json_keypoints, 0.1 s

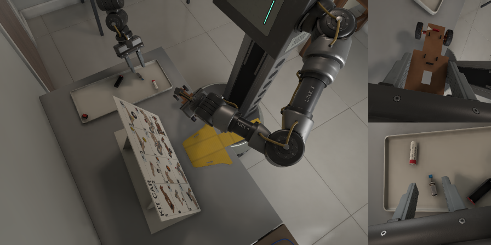R 474 -220 67, 0 54 -84, 100 1 0, 40. L 400 45 80, -23 -56 -80, -94 -8 33, 59. Base. Camera 801 436 1032, -31 -31 -90, -79 61 6
{"right": {"points": [474.1, -285.1, 167.9, 443.7, -219.9, 67.2, 503.6, -219.6, 67.2]}, "left": {"points": [427.5, 111.8, 175.6, 362.5, 41.7, 93.0, 436.5, 48.4, 66.8]}, "base": [0.0, 0.0, 0.000]}

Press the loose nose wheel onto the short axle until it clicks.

{"right": {"points": [474.1, -285.0, 167.9, 443.8, -219.8, 67.2, 503.7, -219.5, 67.2]}, "left": {"points": [435.1, 108.4, 172.3, 367.6, 45.2, 86.7, 441.3, 40.2, 66.6]}, "base": [-0.1, 0.0, 0.000]}
